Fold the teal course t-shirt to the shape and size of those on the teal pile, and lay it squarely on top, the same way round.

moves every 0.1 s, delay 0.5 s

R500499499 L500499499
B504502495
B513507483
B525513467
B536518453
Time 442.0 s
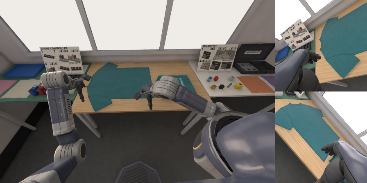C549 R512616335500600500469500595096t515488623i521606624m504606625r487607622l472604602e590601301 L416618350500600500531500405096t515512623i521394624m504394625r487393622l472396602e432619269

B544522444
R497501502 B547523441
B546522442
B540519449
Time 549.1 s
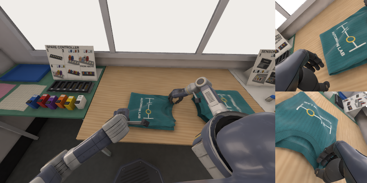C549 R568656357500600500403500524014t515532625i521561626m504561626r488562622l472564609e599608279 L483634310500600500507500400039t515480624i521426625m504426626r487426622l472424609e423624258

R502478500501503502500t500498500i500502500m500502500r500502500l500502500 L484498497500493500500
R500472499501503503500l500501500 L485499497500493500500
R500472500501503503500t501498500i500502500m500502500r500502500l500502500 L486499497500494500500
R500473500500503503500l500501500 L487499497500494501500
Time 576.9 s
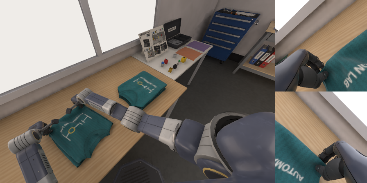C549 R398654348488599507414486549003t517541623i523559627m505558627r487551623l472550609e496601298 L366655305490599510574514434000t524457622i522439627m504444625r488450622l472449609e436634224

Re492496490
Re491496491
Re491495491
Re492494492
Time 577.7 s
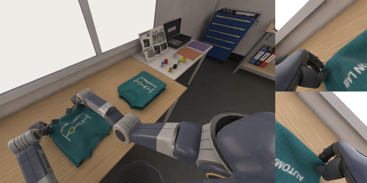C549 R398654348488599506414486549003t517541623i523559627m505558627r487551623l472550609e490601288 L366655305490599510574514434000t524457622i522439627m504444625r488450622l472449609e436634224

R509499505500505500500 L502498511500505500500
R510499505500506500500 L501499511500506500500
R511499504500506500500 L502499512500506500500
R512499504500507500500 L502499512500506500500
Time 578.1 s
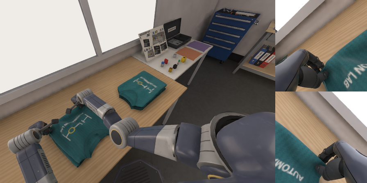C549 R398654348488599507415486551003t517541623i523559627m505558627r487551623l472550609e487600284 L366654305490599510573514433000t524457622i522439627m504444625r488450622l472449609e435634225

R512499504500507500500 L503499513501507500500
R513499504500507500500 L503499514501508500500
R514498505500508500500 L504499515500508500500
R514499505500508500500 L504499516500508501500
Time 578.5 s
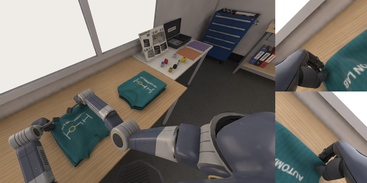C549 R401654350489599508419486557003t516541623i523559627m505558627r487551623l472550609e489603282 L366654310491599510568514428000t524456622i522439627m504445625r488450622l472449609e431634226

R514499504501508500500 L505499516500508501500
R516500503500509500500 L506498516501508500500
R516499503500509500500 L506498516501509500500
R517499503500509500500 L507499517500509500500
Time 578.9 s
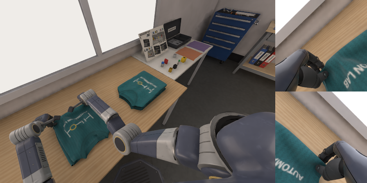C549 R407654353490599509426486566003t516541623i523559627m505558627r487552623l472550609e490606280 L367654317492599511559514420000t524456622i522439627m504445625r488450622l472449609e426632227

R517499503500510500500 L508499518500509500500i497527488
R518500502500510500500 L508499518500510500500
R518500501500510500500 L509499517500510500500
R519499501501510500500 L511499517501510500500
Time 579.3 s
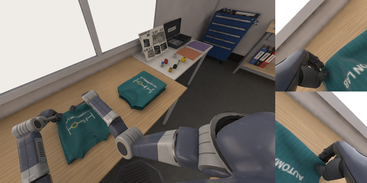C549 R413654355491599510435486575003t516541623i523559627m505558627r487552623l472550609e492609277 L369654324493599513548514413000t524456622i522439627m504445625r488450622l472449609e421631230

R519499500501510500500 L512499517501510500500
R519499499500510500500 L512498517500510500500
R519499499500511500500r501492496 L513498517500510500500e486491510
R520500499500511499500 L514499517501510500500
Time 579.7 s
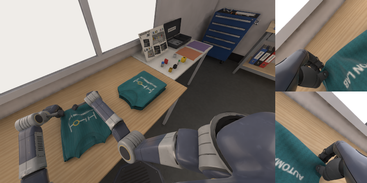C549 R420654356492599512447486583003t515541623i523559627m505558627r487552623l472550609e495613274 L372654332495599513535514407000t524456622i521439627m504446625r488450622l472449609e415628233

R519499498500511499500 L514499516501511500500
R520499496500511500500m500484492 L515499516500511500500
R519499495500510500500e503503491 L515499516500510500500
R519499495500510500500 L517499515501510500500
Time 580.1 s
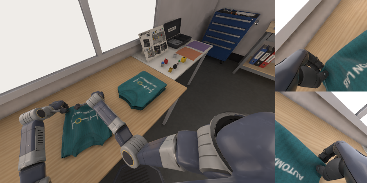C549 R428654356494599513460485591003t515541623i523559627m505558627r487552623l472550609e497616271 L377654340497599513520514403000t525456622i521439627m504446625r488450622l472449609e411625237

R519499495500511500500 L517498513501511500500
R519499494500511500500 L517497512500511500500m501510495
R518496493500510500500 L518496512500510500500
R517493492501510500500 L518493512502510500500r500501500
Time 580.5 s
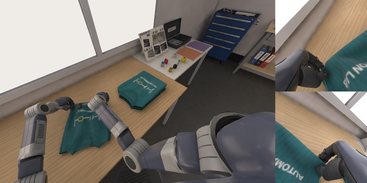C549 R436654355496599514476486596003t515541623i523559627m505558627r487549622l472550609e500619268 L384654348500599514504514401000t525456622i521439627m504446625r488450622l472449609e406622242

R517491492502511499500 L518490510502510500500
R516489491502510499500 L518487509502510500500
R515486491502510500500 L518486508502509500500
R515486491502510500500 L518486508502509499500
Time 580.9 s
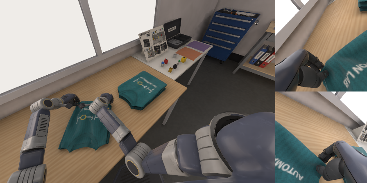C549 R444654353498599514491486599003t515541623i523558627m505558627r487548622l472550609e502621264 L391654354502599514488514402000t525455622i521439627m504446625r488450622l472449609e404619247

R515486490502509499500 L518485507502509499500
R514486490502509499500 L518485506502509499500
R513486490502509500500 L517485506503509499500
R512487490502508500500 L517487504502508499500
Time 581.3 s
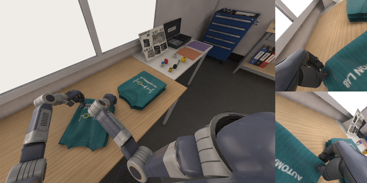C549 R451650350501599517506483598003t514541623i523558627m505559627r487548622l472550609e504622261 L398650359504599516473517405000t526455622i521439627m504447624r488451622l472449609e403616252

R511488490501508499500 L516488504502508499500
R510489490501508499500 L516489504502508499500
R510490491502508499500 L516491503501507499500e497493507
R510492491501507499500e497498494 L514492502501506500500
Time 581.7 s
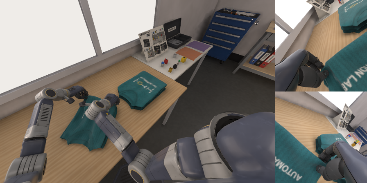C549 R457643346504598520520480596003t514541623i523558627m505559628r487548622l472550609e505623259 L406643362508598518460520410000t526455622i521439627m504447624r488451622l472449609e403614256

R508494491501506500500e495497492 L513492501501506500500
R508495491501506500500e497497494 L514494501501506499500
R508496492500506499500 L513496501501506499500
R507497493500505499500 L511497501500505500500
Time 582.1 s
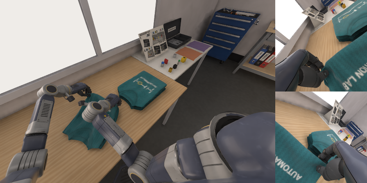C549 R461639342507597522531477592003t514541623i523558627m505559628r487548622l472550609e505623257 L413639364512597520450523416000t526455622i521439627m504447624r488451622l472449609e403612259

R506498493500505500500 L510498500500504500500
R504498495 L508498500500503500500
hold
R502500499500501500500
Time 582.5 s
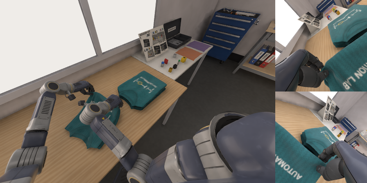C549 R465636338510597522540476588003t513541623i523558627m505559628r487548622l472550609e504623254 L419636365515597520443525422000t527455622i521439627m504448624r488451622l472449609e402610261

hold
hold
hold
L502499499
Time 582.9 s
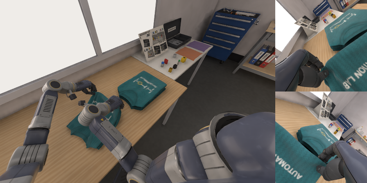C549 R466636336511597522545476586003t513541623i523558627m505559628r487548622l472550609e504622253 L422636365516597519438524425000t527455622i521439627m504448624r488451622l472449609e403609263

R502499499
L502498499
R502500500
hold
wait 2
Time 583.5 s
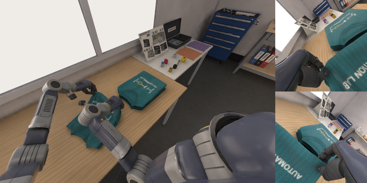C549 R467636336512597521545476586003t513541623i523558627m505559628r487548622l472550609e504622253 L422636365516597519439524425000t527455622i521439627m504448624r488451622l472449609e403609263

B500500499
B501499490
B502498474
B503496458
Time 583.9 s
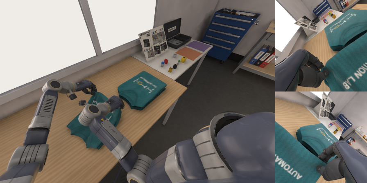C549 R467636336512597521545476586003t513541623i523558627m505559628r487548622l472550609e504622253 L422636365516597519439524425000t527455622i521439627m504448624r488451622l472449609e403609263

B504495447
B505494445
B504495453
B503497468
Li499528488 B501498486
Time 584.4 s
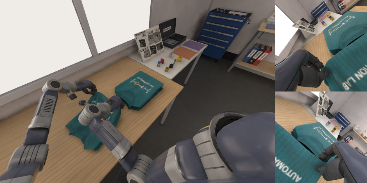C549 R467636336512597522545475586003t513541623i523558627m505559628r487548622l472550609e504622254 L422636366516597519439525425000t527455622i521439627m504448624r488451622l472449609e403609262

B505493497
R500499498 B513482501
B522470500
B528460500
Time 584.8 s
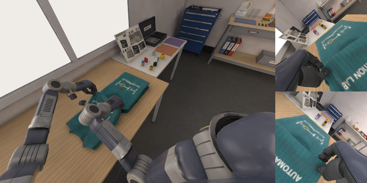C549 R467636336511597521545476586003t513541623i523557627m505559628r487548622l472550609e503622252 L422636365515597518438524425000t527454622i521439627m504448624r488451622l472449609e402609261

B532455500
B532455500
B529460499
B523468500
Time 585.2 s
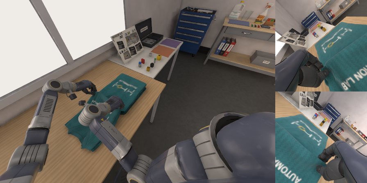C549 R467635337512597522545475586003t513541623i523557627m505559628r487548622l472550609e505623254 L423635366516597519439525425000t527454622i519439627m504448624r488451622l472449609e404609264

B515479500
L499499497 B506491500
hold
hold
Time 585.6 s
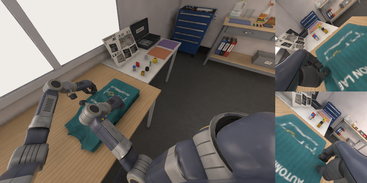C549 R467636336511597521545476586003t513541623i523557627m505559628r487548622l472550609e502622250 L422636365515597518438524425000t527454622i519439627m504448624r488451622l472449609e401608260

hold
R502500502500500500500
hold
R502500500
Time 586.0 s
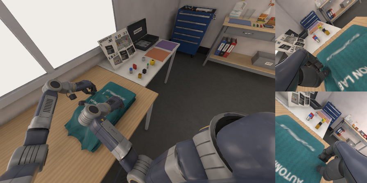C549 R466636335511597521545476586003t513541623i523557627m505559628r487548622l472550609e503622252 L422636364515597518438524425000t527454622i519439627m504448624r488451622l472449609e402609262

hold
hold
hold
hold
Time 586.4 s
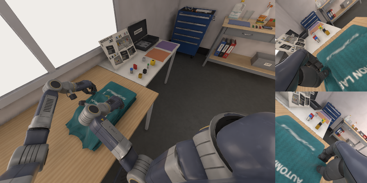C549 R467636336512597522545476586003t513541623i523557627m505559628r487548622l472550609e504622253 L422636365516597519439524425000t527454622i519439627m504448624r488451622l472449609e403609263

hold
B503496500
B511487500
B521475500
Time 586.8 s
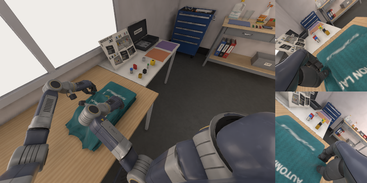C549 R467636336512597522545475586003t513541623i523557627m505559628r487548622l472550609e504622253 L422636365516597519439524425000t527454622i519439627m504448624r488451622l472449609e403609263

B530466500
B534461500
B533461500
B528467500
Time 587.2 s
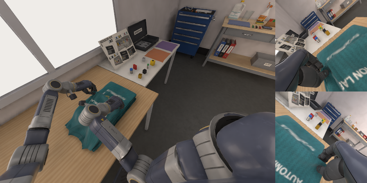C549 R467636336512597522545475586003t513541623i523557627m505559628r487548622l472550609e504623254 L423636366516597519439525425000t527454622i519439627m504448624r488451622l472449609e403609264

B520477501
B509490501
hold
hold
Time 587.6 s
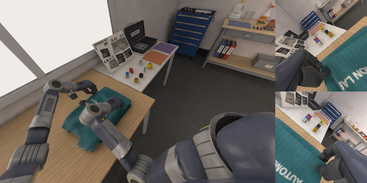C549 R467636337511597521545476586003t513541623i523557627m505559628r487548622l472550609e504623254 L423636366516597519439524425000t527454622i519439627m504448624r488451622l472449609e403609264

hold
hold
hold
hold
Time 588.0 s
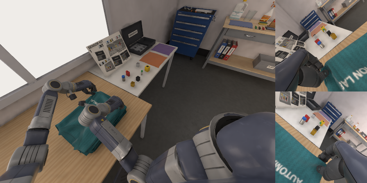C549 R466636335511597521545476586003t513541623i523557627m505559628r487548622l472550609e503622251 L422636364515597518438524425000t527454622i519439627m504448624r488451622l472449609e402609261

hold
hold
hold
hold
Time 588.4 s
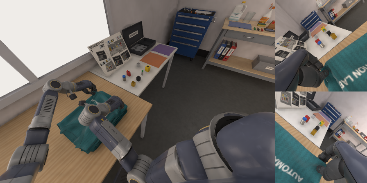C549 R467636336512597522545475586003t513541623i523557627m505559628r487548622l472550609e504622253 L422636365516597519439524425000t527454622i519439627m504448624r488451622l472449609e403609263

hold
R502500501499500501500 L502500501499500501500
R503501501 L502500501
R503501502498500501500 L503501502499500502500
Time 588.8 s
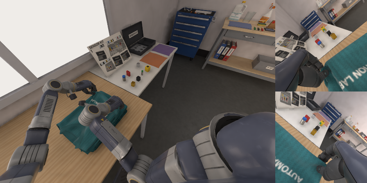C549 R467636336512597522545475586003t513541623i523557627m505559628r487548622l472550609e504622253 L422636365516597519439525425000t527454622i519439627m504448624r488451622l472449609e403609263

R504502502498500501500 L503501503498500502500
R504502503497500502500 L503502503497500502500
R504502503497500502500 L503502504497500502500
R504502503497500502500 L503502504498499503500
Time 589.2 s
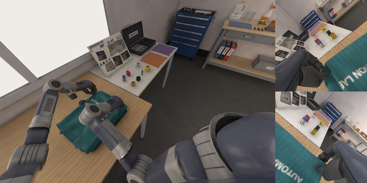C549 R467636336511597521545477586003t513541623i523557627m505559628r487548622l472550609e504622253 L422636366515597518438523425000t527454622i519439627m504448624r488451622l472449609e403608264

R505502503497500502500 L503502504498499503500
R505502504497500502500 L503502504497500503500
R505503504496500502500 L503502505497500503500
R504505503496500502500 L503504504497500503500
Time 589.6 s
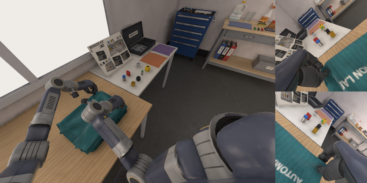C549 R468637337509598517545481587003t513541623i523557626m505559628r487548622l472550609e504622254 L423637367513598514438519424000t527454622i519439627m504448624r488451622l472449609e403607266

R504506502497500502500 L502506503497500503500
R504506501497500501500 L502506502497500503500
R504506501497500501500 L503505502497500502500
R503506501497500502500 L502505502498500502500
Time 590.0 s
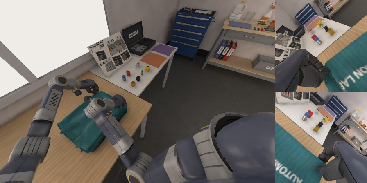C549 R469639339506599512545487588003t513540623i523557626m505559628r487548621l472550609e503622255 L424639369508599510437513423000t527454622i519439627m504448624r488451622l472449609e404604269

R503506501497500502500 L502505502498500503500
R503505501497500502500 L502505502498499503500
R503505501497500501500 L501505501498499502500
R503504500497501501500 L501505501498500501500
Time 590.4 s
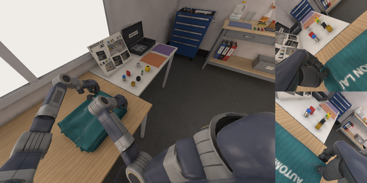C549 R470641340504600507546492589003t513540623i523557626m505559628r487548621l472550609e503622256 L424641370504600505437507423000t527454622i519439627m504448624r488451622l472449609e405602273

R503505500 L501506502498500501500
R502505501499500500500
R502504500
L501505500500500501500
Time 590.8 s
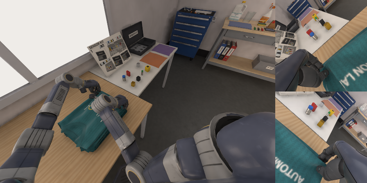C549 R471644341501600502546497589003t513540623i523557626m505559628r487548621l472550609e503622257 L424643371501600502437502423000t527454622i519439627m504448624r488451622l472449609e406600275

hold
hold
hold
hold
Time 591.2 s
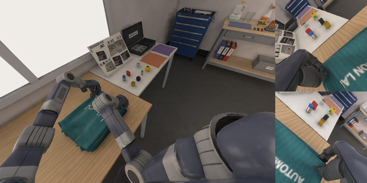C549 R471644341500600500546500589003t513540623i523557626m505559628r487548621l472550609e502622258 L424644372501600500437500423000t527454622i519439627m504448624r488451622l472449609e407599278

R502503500 L501504500
R503498501 L501499501
R503493502 L501494502
R504494503 L503495503
R505497503 L504497503
R505498502 L504498503
R505499502 L504498504t494471483
R504500503t506527487i497481492m499487493r501499499l500502500 L504498503t492479489i500522491m501505497r500498500l500498500
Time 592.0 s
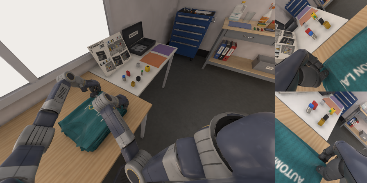C549 R471644341500600500546500589003t513540623i523557626m505559628r487548621l472550609e502621258 L425643372500600500436500423000t527454622i519439627m504448624r488451622l472449609e407598278

R503500503t503510496i498492496m499494496r500506500l499505500 L503499503t490496499i501511496m500498500r500493500l500495500
R503499502t502496501i498501499m499500498r500511501l500510500 L502499503t488510502i502503498m500493501r500492500l500492500
R504499501t502495501m500499498r500509500l500508500 L502499502t488511503r500492500
R504499501t502492501i498504499m500503498r500511500l501507500 L502499501t488512501i502499498m500492500r500492500l500492500
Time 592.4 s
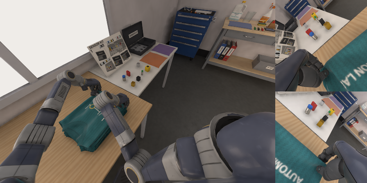C549 R472642342500600500546500589003t513540623i523557626m505559628r487548621l472550609e502621258 L426642373500600500436500423000t527454622i519439627m504448624r488451622l472449609e408597278

R503500501m500502499r500505500l500505500 L502499501t492509500m500494500l500494500
R502500501t500492500i499507499m500506499r500506500l500507500 L502499502t494509499i501495499m500495500r500494500l500493500
R502500502i500504500m500503500 L503499502t497508499i500495500m500497500r500495500l500495500
R503499502i501504500m500505500r500504500l500506500 L503499502t501505500i500495501m500497500r500495500l500495500
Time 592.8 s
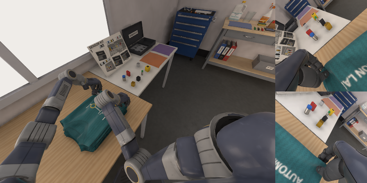C549 R473642344500600500546500589005t514539624i522558626m504559627r487554622l472555609e501621259 L427642375500600500436500423002t524459623i520439626m504444625r488446622l472444609e409596280

R503499501t500497500i501503501m500504501r500504500l500505500 Lt504502500i499495501m500495500r500494500l500494500
R503499501t500497500i501504501m500505501r500505500l500505500 L502499501t504500501
R503500502i500503500m500503500 L503500502
R504500504 L504499504i500499500
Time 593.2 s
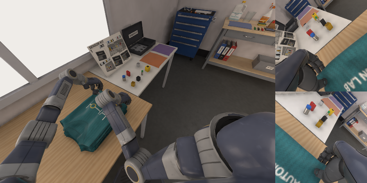C549 R474642344500600500546500589017t516530625i520563625m504562625r487563622l472563609e502621259 L427642376500600500437500423020t512472624i522438624m504436625r488438622l472436609e409596281

R506499506501500500500m500501500 L505499507501500499500
R507499507502500499500i500501500 L506499508502500499500
R508499507502500499500l500501500 L506499508502500499500i500499500m500499500l500499500
R508499507 L506498508
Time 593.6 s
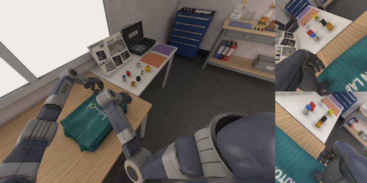C549 R475642345500600500546500589026t515526625i521567625m504567625r487567622l472570609e502621260 L427642376500600500437500423029t513476624i521432625m504432625r488432622l472430609e410595281

R507499507502500499500r500501500 L506498508501500499500t501500499r500499500
R507499507t499500500 L506499507502500499500
R507498507502500499500t499498500i500501500m500502500r500501500l500501500 L506498506502500499500t501501499i500499500m500499500r500498500l500499500
R505492504503500499500r500501500 L503492504503500498500
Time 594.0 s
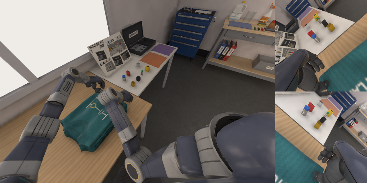C549 R477642348501600501546498589031t515524625i521569625m504570625r487570622l472572609e502621261 L429642380501600501436501423031t515477625i521431625m504431625r488430622l472428609e413593284

R502486501503500499500t500498500i500502500m500502500r500502500l500502500e495497499 L502485501503500498500t500501500i500498500m500498500r500498500l500498500
R500483499504500499500 L501483499503500498500
R500483499504500498500t500498500i500502500m500502500r500502500l500502500 L500483499503500498500t500502501i500498500m500498500r500498500l500498500
R501483499503500498500 L500483499503500497500
